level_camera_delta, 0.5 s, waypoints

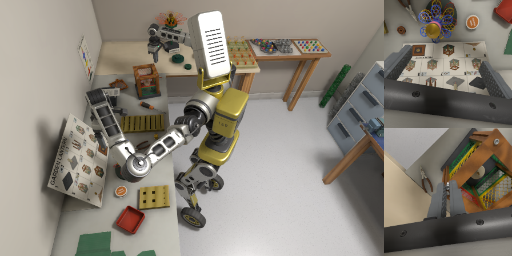R -195 902 1371, 1 100 0, -33 0 -94, 7. L -312 786 625, 0 100 1, -14 0 -99, 110. Base. Camera 1925, 4 76 65, 100 -5 0

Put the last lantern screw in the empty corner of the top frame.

R501500500500500500497 L500500500500500500500 B564506603
